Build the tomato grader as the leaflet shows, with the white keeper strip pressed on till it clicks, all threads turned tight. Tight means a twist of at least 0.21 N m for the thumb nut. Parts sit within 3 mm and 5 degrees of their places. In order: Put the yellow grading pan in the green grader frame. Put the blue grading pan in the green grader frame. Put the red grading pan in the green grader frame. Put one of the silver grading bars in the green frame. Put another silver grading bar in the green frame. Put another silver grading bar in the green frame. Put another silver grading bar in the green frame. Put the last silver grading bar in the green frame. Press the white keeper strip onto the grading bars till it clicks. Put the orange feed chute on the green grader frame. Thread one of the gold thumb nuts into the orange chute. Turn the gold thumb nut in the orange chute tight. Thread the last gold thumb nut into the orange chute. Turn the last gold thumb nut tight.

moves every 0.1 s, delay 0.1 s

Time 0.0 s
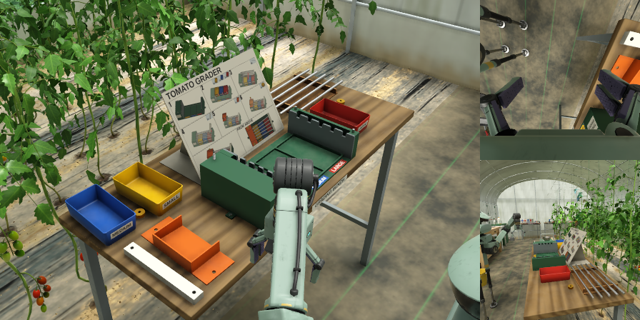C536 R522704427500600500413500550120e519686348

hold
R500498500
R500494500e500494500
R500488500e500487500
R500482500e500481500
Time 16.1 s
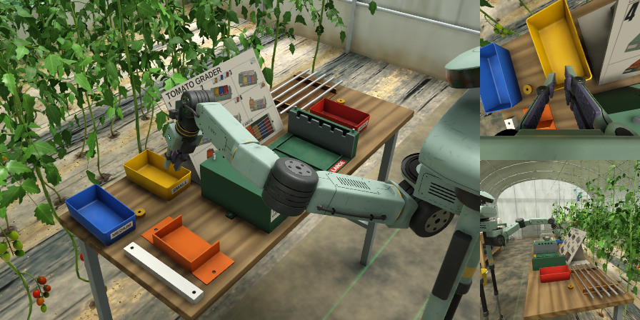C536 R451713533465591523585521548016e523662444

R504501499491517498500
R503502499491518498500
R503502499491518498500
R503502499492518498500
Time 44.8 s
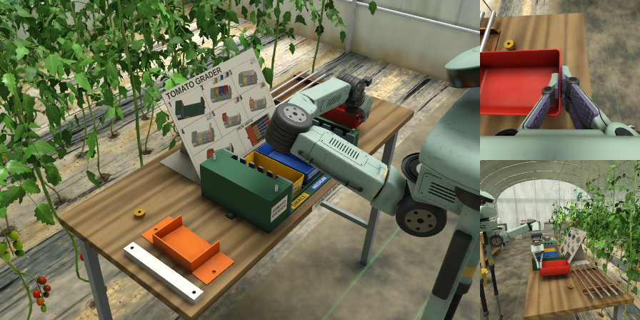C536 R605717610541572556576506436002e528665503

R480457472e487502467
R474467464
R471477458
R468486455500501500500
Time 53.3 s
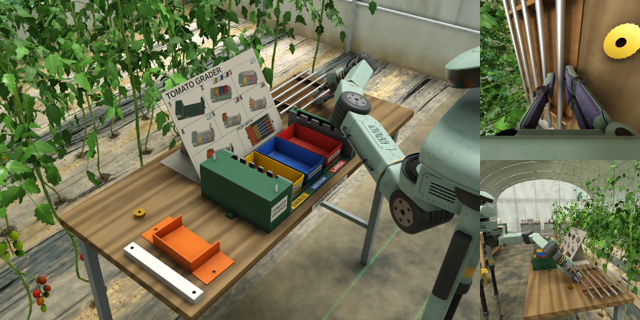C536 R575733663449574543557567452014e577683551

hold
hold
hold
hold
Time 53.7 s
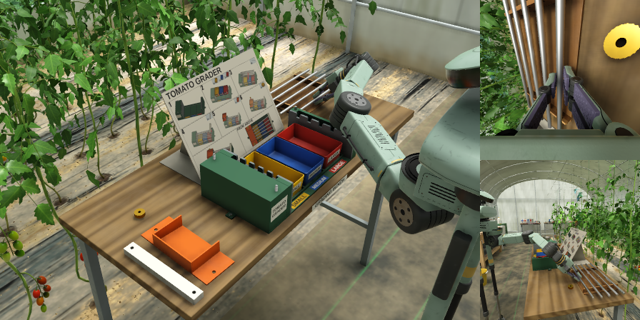C536 R575733663449574543557567452011e577683551

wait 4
R500499500
hold
hold
R501487499
R500473498
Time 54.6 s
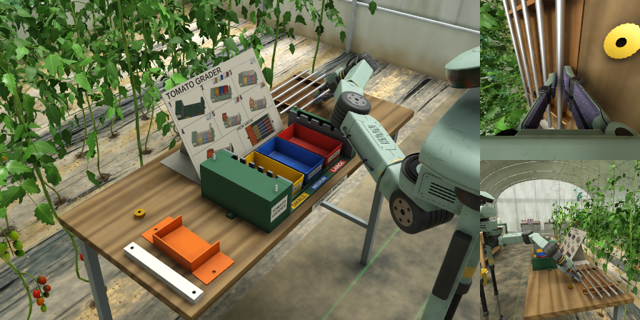C536 R575733663449574543557567452011e577683551

R496459493
R492455485
R486457475499499500500
R482464467
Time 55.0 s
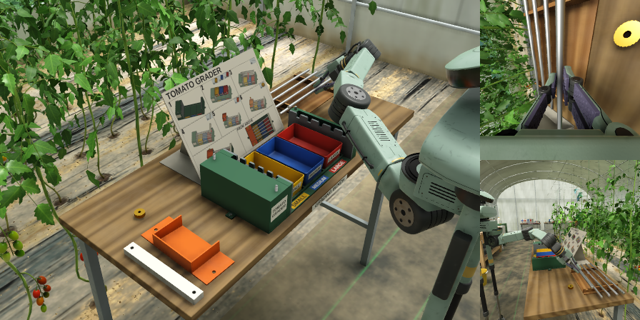C536 R574718660449574543557567452011e574675548

R478473460499499501500
R476481455498498501500e459481467
R475489452e457494468
R474493452e458498466
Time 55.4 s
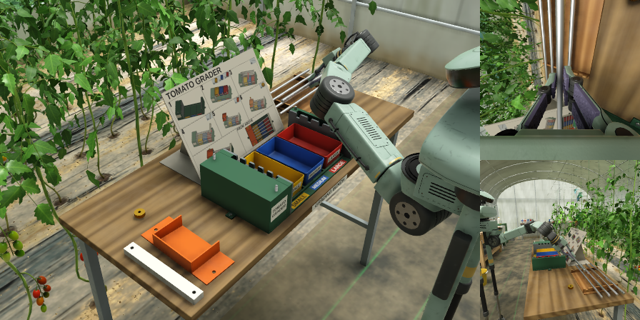C536 R565706644447574542556567452011e558664537

R473495452499498500500
R474495452498498501500e466499464
R474496452e467506464
R474497453498498500500e470503461
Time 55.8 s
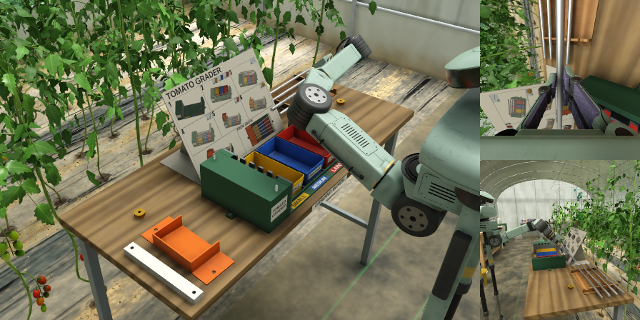C536 R554703624446574540557567452011e541663522

R474496453e474498459
R474495451499498500500e476497456
R474496451498498500500
R474497453
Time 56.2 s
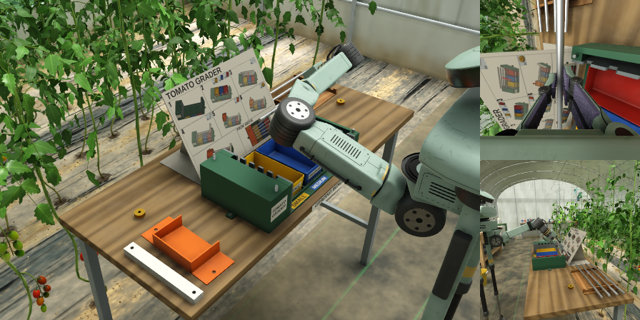C536 R543701604445574538557567452011e529663504

R474496452
R474498452499499501500
R476506455
R479513461499499500500e490512458
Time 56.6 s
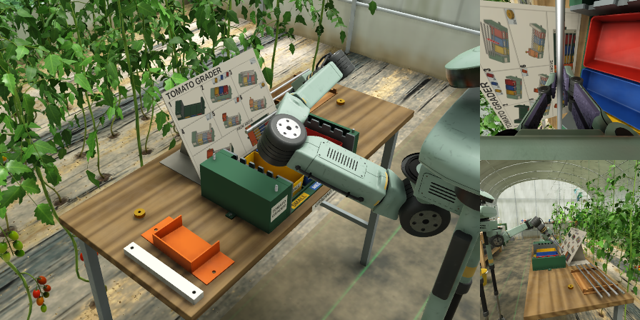C536 R532699584444574537557566452011e522663484

R485517473
R492517486499499500500
R498512496499499500500
hold
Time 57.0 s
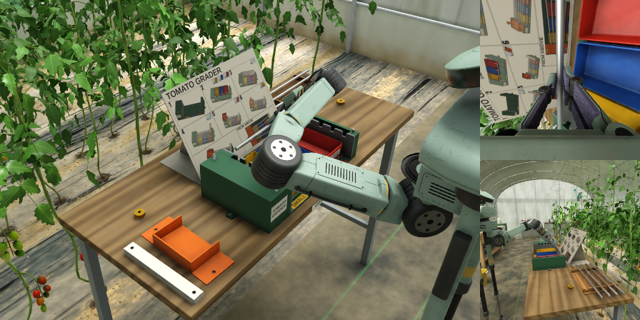C536 R526706572444575535558566452011e519667471

hold
hold
R500507500
R500513500
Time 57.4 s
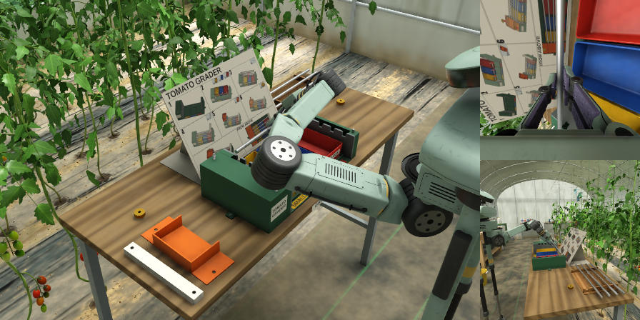C536 R526707572444575535558566452011e519667471

R500516500
R501514500
R501512499
R500508500
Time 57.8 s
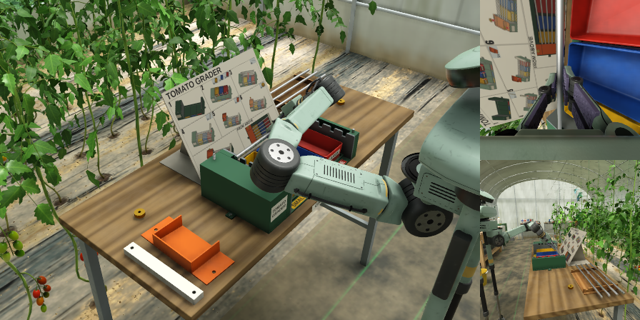C536 R526713572444575535558566452011e518670471

hold
R500501500
hold
hold
R500500500500500500510
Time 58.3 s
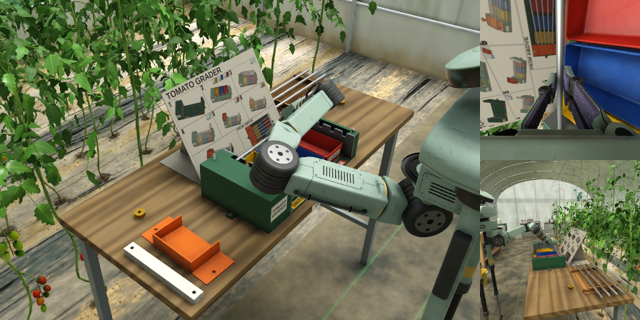C536 R526715572444575535558566452011e518671471

R500500500500500500508
hold
hold
R503494499
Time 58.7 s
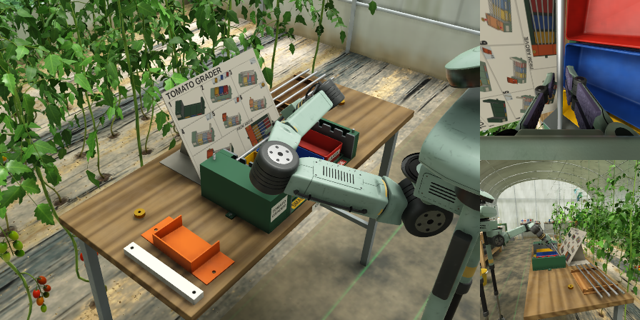C536 R526715572444575535558566452019e518671471

R507484498501501500500
R502475506502502499500
R488472520504504498500
R481477527504504498500
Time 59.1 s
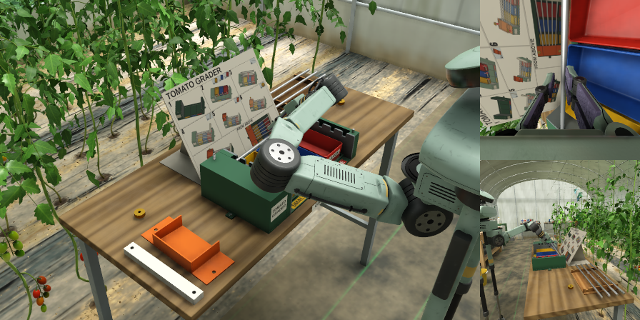C536 R527709573445575537558566452019e518669471

R483484522503503498500
R490490514502502499500
hold
hold
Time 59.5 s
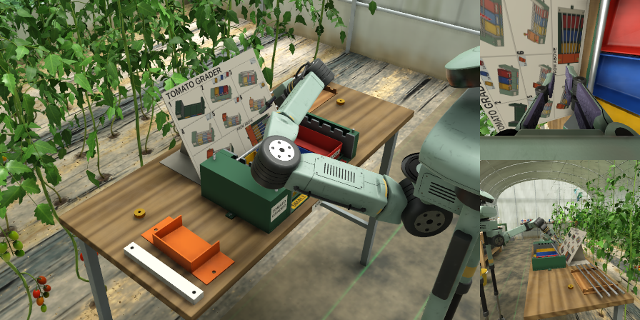C536 R521702582449575542558566452019e518669473

R500500500
hold
B500499500
B499496500
B499491500
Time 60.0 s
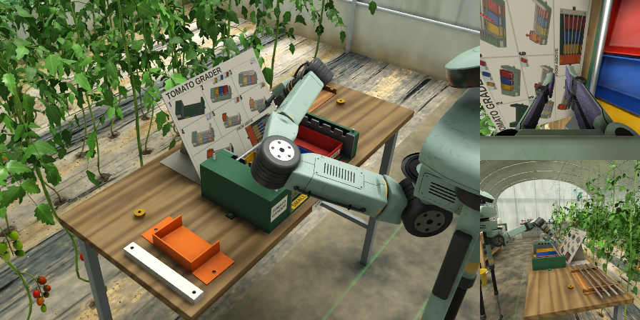C536 R520701582449574543557567453019e518669473

B498486500
B498482500
B497478500
B497474500
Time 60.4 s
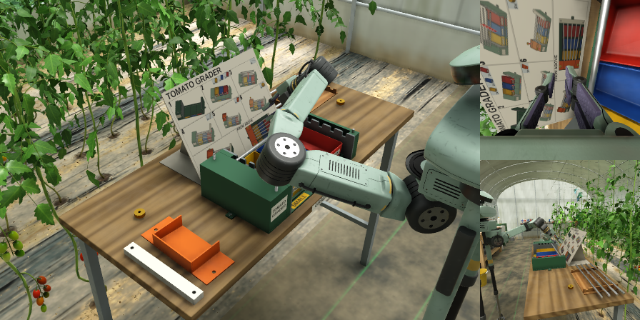C536 R524701586449574543557567453019e522669477

B497470500
B496467500
B495464500
B495462500
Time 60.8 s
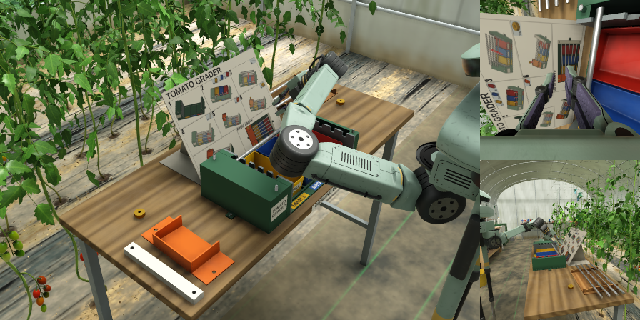C536 R533701594449574543557567453019e531669485

B495459500
B495457500
B495455500
B495455500
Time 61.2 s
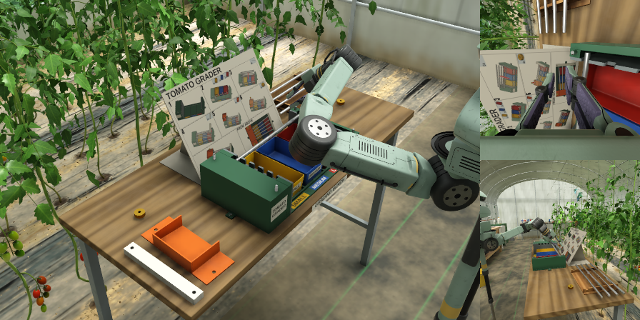C536 R546701606449574543557567453019e544669497

B494455500
B494456500
B495457500
B495457500
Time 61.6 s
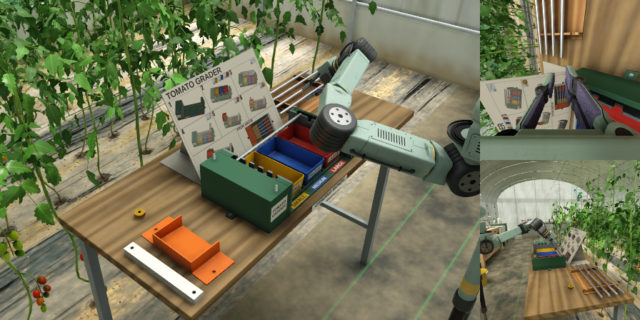C536 R560701619449574543557567453019e558669510

B495459500
B495462500
B496464500
B496467500
